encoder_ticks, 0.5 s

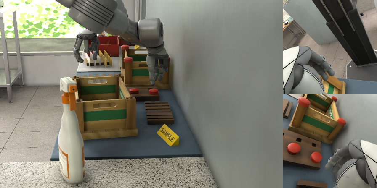R joints 51 40 -74 90 55 -37 12, 658 -88 917, -1 0 -100, 59 81 0, 51, tips 13 17 134, 26 84 136, 7 84 135, -11 43 71. L joints 70 39 -97 90 -59 62 75, 423 49 984, -3 -1 -100, 89 46 -3, 50, tips 13 -18 134, 26 -84 136, 7 -84 135, -11 -43 71. Torso joints 910. Base. Camera 229 -1400 1336, 26 91 -33, 96 -27 1
2623,2502,1202,3076,2668,1627,2189,51,13,17,134,26,84,136,7,84,135,-11,43,71,2844,2487,943,3070,1377,2758,2901,50,13,-18,134,26,-84,136,7,-84,135,-11,-43,71,910,0,0,2048

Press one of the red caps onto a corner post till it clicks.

2635,2324,1210,2914,2557,1603,2298,51,13,17,134,26,84,136,7,85,135,-11,43,71,2814,2627,959,3101,1394,2730,2910,50,13,-17,134,26,-84,136,7,-83,135,-11,-43,71,911,0,0,2048
